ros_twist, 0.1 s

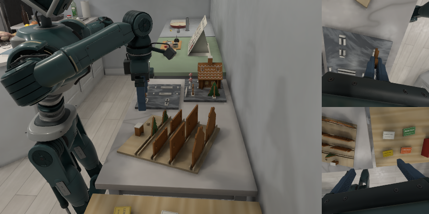R 401 -359 386, 0 0 -100, 0 -100 0, 110. L 362 348 107, 1 -1 -100, -99 14 -1, 7. Base. Camera 455 -1082 722, 0 89 -46, 100 -2 -4

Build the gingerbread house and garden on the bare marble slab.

right_twist: {linear: {x: 0.000, y: 0.000, z: 0.000}, angular: {x: 0.00, y: 0.00, z: 0.00}}
right_gripper: {position: 0.110}
left_twist: {linear: {x: -0.002, y: 0.056, z: -0.068}, angular: {x: -0.02, y: 0.00, z: 0.07}}
left_gripper: {position: 0.000}
cmd_vel: {linear: {x: 0.000, y: 0.000}, angular: {z: 0.00}}
